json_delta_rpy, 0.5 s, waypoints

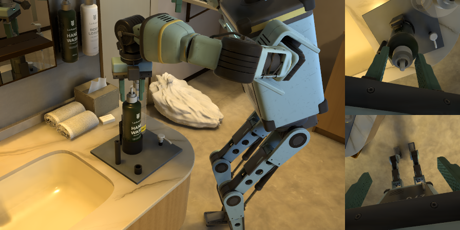R 362 -47 399, 0 0 -100, 0 -100 0, 110. L 523 284 211, 0 0 -100, -99 -12 0, 44. Camera 530 1207 755, -12 -83 -55, -99 10 6

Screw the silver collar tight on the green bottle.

{"right": {"position": {"x": 0.1, "y": 0.4, "z": -0.2}}, "left": {"position": {"x": -0.3, "y": 0.6, "z": -0.8}, "rotation": {"roll": -0.1, "pitch": -0.1, "yaw": 63.9}}}
